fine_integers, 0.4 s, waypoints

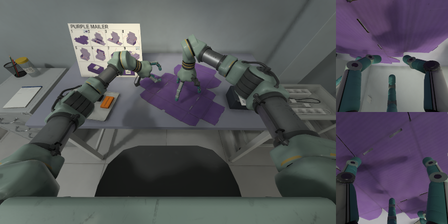R 619 -93 799, 0 0 -100, 9 100 0, 142, tips 0 -82 147, 71 41 147, -71 41 147. L 734 66 816, 47 -58 -67, 34 82 -47, 56, tips 0 36 147, 31 -18 147, -31 -18 147. Base. Head 0 53. Camera 101 0 1288, 60 0 -80, 0 -100 0
61884,-9350,79889,1406,31376,4,14210,0,-8183,14668,7070,4080,14674,-7071,4081,14674,73392,6637,81588,2522,24285,-7694,5608,0,3625,14682,3118,-1778,14663,-3129,-1776,14664,0,0,0,4,9252

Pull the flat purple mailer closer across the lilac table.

62284,-9349,78289,1385,31380,5,14210,0,-8180,14669,7068,4079,14675,-7068,4079,14675,73792,6838,79988,2523,24288,-7701,5582,0,3702,14696,3113,-1759,14698,-3122,-1759,14699,-29,-24,8,-1,9249
